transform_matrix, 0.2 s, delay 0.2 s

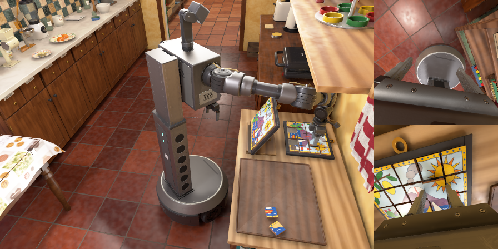R 505 -568 768, 0 -1 -100, -72 -70 0, 49. L 294 116 643, 0 0 -100, 0 -100 0, 110. Base. Camera -652 -1136 1826, 39 68 -63, 83 -55 -7
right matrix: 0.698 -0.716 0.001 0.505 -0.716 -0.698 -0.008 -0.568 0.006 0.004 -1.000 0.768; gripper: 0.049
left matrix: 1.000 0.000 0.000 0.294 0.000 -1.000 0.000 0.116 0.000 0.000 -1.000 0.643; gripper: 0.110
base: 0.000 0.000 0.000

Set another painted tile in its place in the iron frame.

right matrix: 0.698 -0.716 -0.006 0.504 -0.716 -0.698 -0.003 -0.567 -0.002 0.006 -1.000 0.757; gripper: 0.039
